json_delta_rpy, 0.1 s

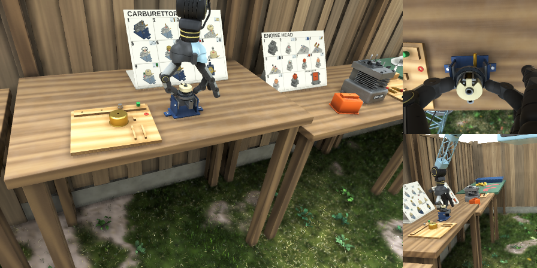R 767 -398 81, -2 2 -100, 3 -100 -2, 54, tips 0 -40 162, 30 104 172, 0 38 164, -30 105 172. Camera -36 -156 503, 76 -30 -58, -31 -95 9

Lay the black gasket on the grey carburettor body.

{"arm": {"position": {"x": 0.1, "y": -0.1, "z": 1.0}, "grip": 0.37, "thumb": {"thumb_x": 0.0, "thumb_y": -1.6, "thumb_z": 1.4}, "middle": {"middle_x": 0.0, "middle_y": 1.2, "middle_z": 2.5}}}
